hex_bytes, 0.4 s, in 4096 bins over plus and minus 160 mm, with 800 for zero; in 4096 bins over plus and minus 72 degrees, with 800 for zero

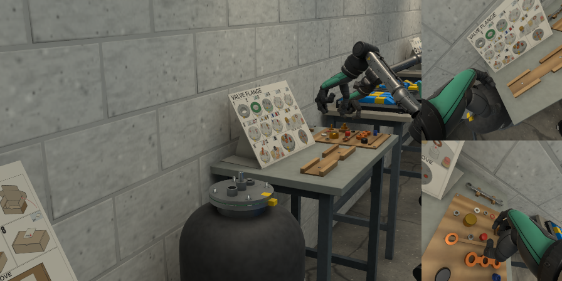R 595 488 2130, 2 100 -1, -66 2 75, 15, tips 17 26 107, 17 68 108, 6 44 74, -10 40 66, -22 39 60. L 396 336 1608, 1 100 0, 80 -1 -59, 44, tips 15 -17 125, 24 -76 125, 6 -77 125, -10 -40 66, -22 -39 60. Base. Camera 567, -1 26 97, 100 3 0

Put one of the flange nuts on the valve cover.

8A6BF69287EF8057FED748008008008008008008008008008008008008008008008008008008008008008A4800800800800800800800800800800800800800800800800800800
